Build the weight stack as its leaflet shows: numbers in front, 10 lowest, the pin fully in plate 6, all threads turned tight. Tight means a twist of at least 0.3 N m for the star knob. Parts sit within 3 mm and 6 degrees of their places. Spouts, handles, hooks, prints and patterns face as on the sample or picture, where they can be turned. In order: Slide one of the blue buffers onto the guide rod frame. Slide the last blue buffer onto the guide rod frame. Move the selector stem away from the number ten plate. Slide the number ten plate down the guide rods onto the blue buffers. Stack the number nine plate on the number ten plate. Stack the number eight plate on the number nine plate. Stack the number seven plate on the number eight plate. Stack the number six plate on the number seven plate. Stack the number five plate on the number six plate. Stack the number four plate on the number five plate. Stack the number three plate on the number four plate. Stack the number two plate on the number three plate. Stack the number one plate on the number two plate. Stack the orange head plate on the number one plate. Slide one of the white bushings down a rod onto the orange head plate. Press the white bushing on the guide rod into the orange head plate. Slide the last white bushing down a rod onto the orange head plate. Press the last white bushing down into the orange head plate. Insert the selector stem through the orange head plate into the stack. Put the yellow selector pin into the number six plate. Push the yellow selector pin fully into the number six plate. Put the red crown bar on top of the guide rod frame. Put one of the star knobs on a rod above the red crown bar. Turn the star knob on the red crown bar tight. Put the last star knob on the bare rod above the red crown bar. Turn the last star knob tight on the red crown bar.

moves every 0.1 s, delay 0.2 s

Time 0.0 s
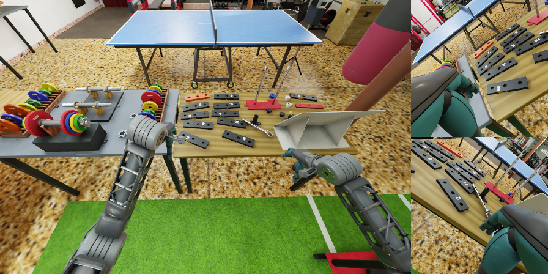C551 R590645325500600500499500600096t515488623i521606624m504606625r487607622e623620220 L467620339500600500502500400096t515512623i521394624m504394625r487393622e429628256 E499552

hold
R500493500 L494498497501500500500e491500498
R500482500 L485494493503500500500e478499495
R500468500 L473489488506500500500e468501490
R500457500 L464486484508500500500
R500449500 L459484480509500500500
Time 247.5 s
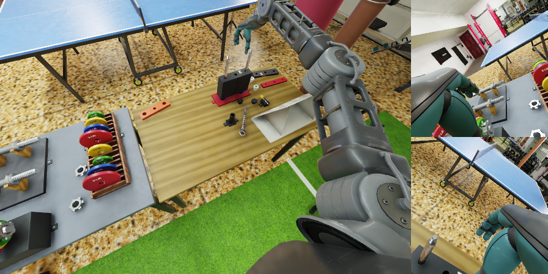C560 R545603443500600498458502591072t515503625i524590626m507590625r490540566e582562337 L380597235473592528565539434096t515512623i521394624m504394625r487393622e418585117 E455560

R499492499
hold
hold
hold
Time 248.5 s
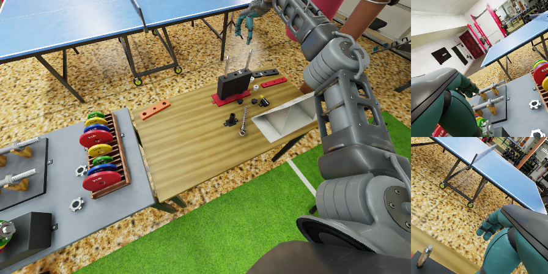C560 R545594443501600498458502591072t515503625i524590626m507590625r490540566e580559337 L380597235473592528565539434096t515512623i521394624m504394625r487393622e418585117 E455560

hold
B503499498
B509497494
B515495489
B522492484
R500499501 B528490480
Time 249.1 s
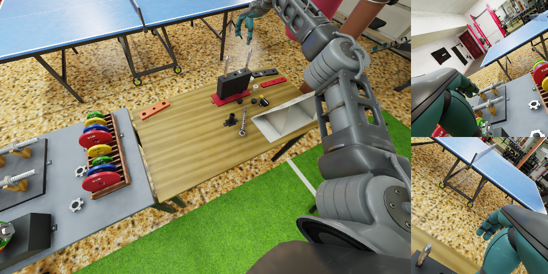C560 R545595442501600498458502591072t515503625i524590626m507590625r490540566e581559337 L380597235473592528565539434096t515512623i521394624m504394625r487393622e417585117 E455560

B534489476
B539488472
B545487469
B550487466
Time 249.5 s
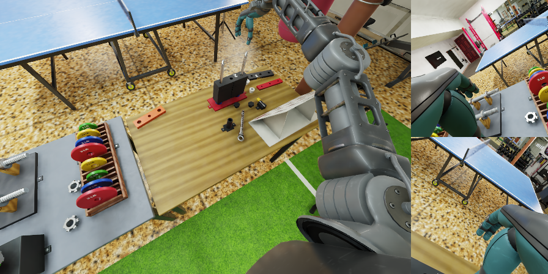C560 R545595442501600498458502591072t515503625i524590626m507590625r490540566e581559337 L380597235473592528565539434096t515512623i521394624m504394625r487393622e417585117 E455560

B556487462
B561487459
B565488457
B569489455
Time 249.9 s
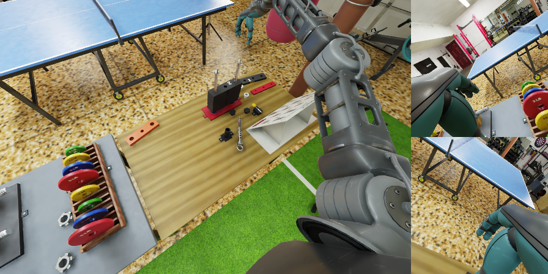C560 R545595442501600498458502591072t515503625i524590626m507590625r490540566e581559338 L380597235473592528565539434096t515512623i521394624m504394625r487393622e414585121 E455560

B572491453
B575493451
B577496451
B578498450
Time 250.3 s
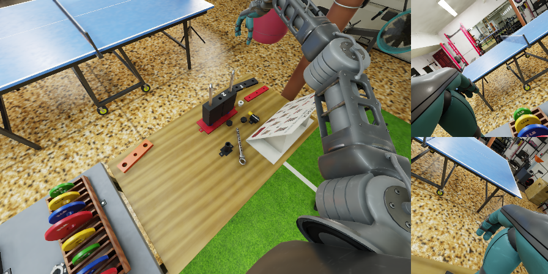C560 R545595442501600498458502591072t515503625i524590626m507590625r490540566e581559337 L380597235473592528565539434096t515512623i521394624m504394625r487393622e417585117 E455560

B578501450
B577504450
B576507452
B574509453
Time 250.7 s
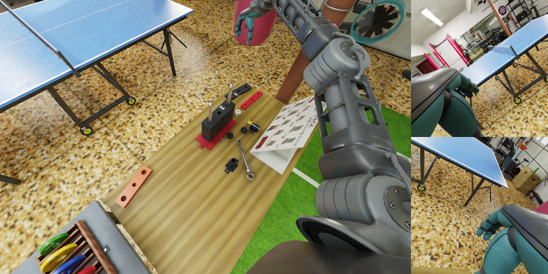C560 R545595443501600498458502591072t515503625i524590626m507590625r490540566e581559337 L380597235473592528565539434096t515512623i521394624m504394625r487393622e417585117 E455560

B571511454
B567512456
B562514458
B557515461
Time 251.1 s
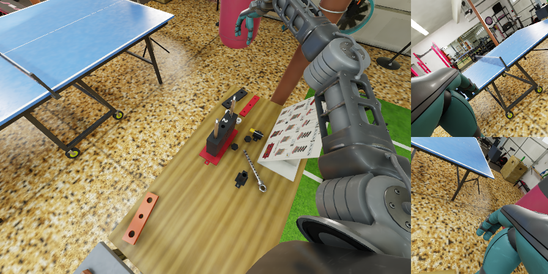C560 R545595443500600498458502591072t515503625i524590626m507590625r490540566e581559336 L380597235473592528565539434096t515512623i521394624m504394625r487393622e418585117 E455560

B552515464
B547515467
B542514470
B536513474
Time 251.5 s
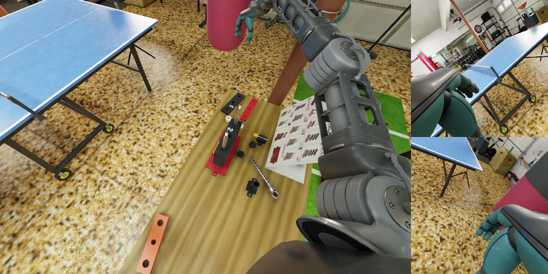C560 R545595442500600498458502591072t515503625i524590626m507590625r490540566e581559337 L380597235473592528565539434096t515512623i521394624m504394625r487393622e418585117 E455560

B530512479
B523510483
B517507487
B511505491
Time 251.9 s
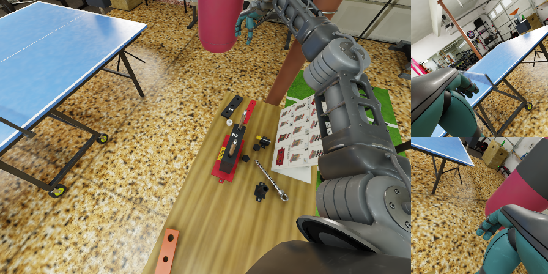C560 R545595443500600498458502591072t515503625i524590626m507590625r490540566e581559336 L380597235473592528565539434096t515512623i521394624m504394625r487393622e418585117 E455560

hold
hold
hold
hold
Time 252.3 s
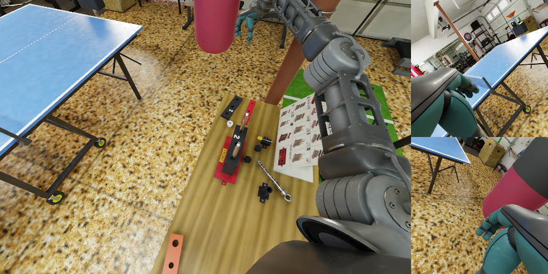C560 R545595443500600498458502591072t515503625i524590626m507590625r490540566e581559336 L380597235473592528565539434096t515512623i521394624m504394625r487393622e418585117 E455560

hold
hold
hold
R500511496500498500500t500497500i500503500m500503500
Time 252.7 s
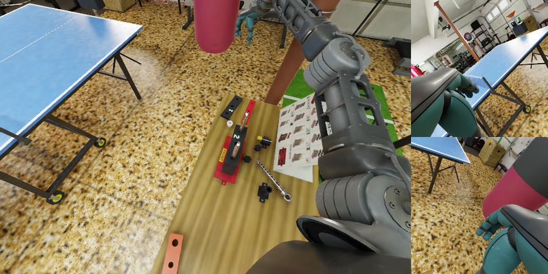C560 R545595443501600498458502591072t515503625i524590626m507590625r490540566e581559337 L380597235473592528565539434096t515512623i521394624m504394625r487393622e418585117 E455560

R499524492500495500500
R500538486500492500500
R500546483500490500500
R500552482500489500500
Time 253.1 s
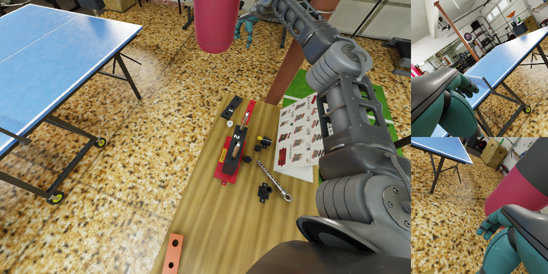C560 R545599441501600498455502589076t515501625i524592626m507592625r490540566e584561336 L380597235473592528565539434096t515512623i521394624m504394625r487393622e418585117 E455560

R499554481500489501500
R498554481500489501500
R499553481500489501500
R499553481500488500500e509510495
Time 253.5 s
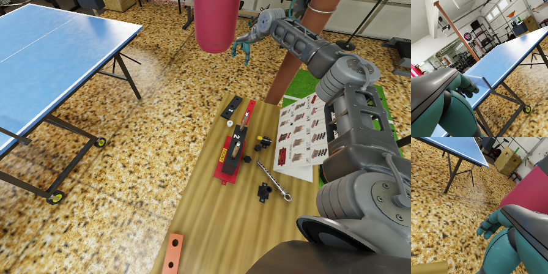C560 R545619434501600499442502582077t515500625i524593626m507593625r490540566e594568333 L380597235473592528565539434096t515512623i521394624m504394625r487393622e418585117 E455560

R500553481501488500500
R499554481501489501500
R499554481500489501500
R498552482500489500500
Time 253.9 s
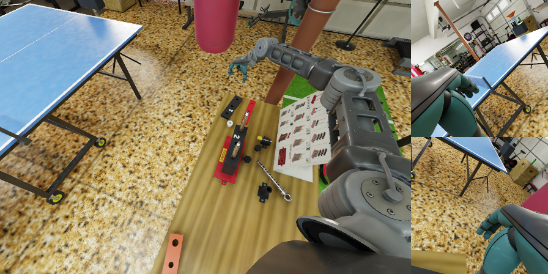C560 R544638427501600499431501573077t515500625i524593626m507593625r490540566e599573331 L380597235473592528565539434096t515512623i521394624m504394625r487393622e418585117 E455560

R498548484500490500500
R499538487500492500500
R500527490500494500500
R500514495
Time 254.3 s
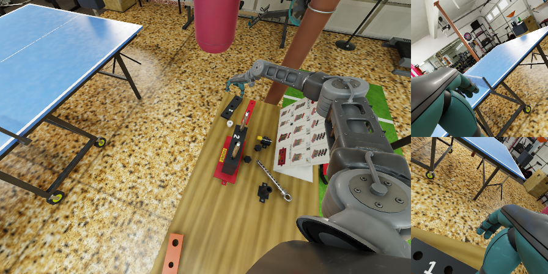C560 R544662419500600500420500560077t515500625i524593626m507593625r490540566e598581330 L380597235473592528565539434096t515512623i521394624m504394625r487393622e418585117 E455560

hold
hold
hold
hold
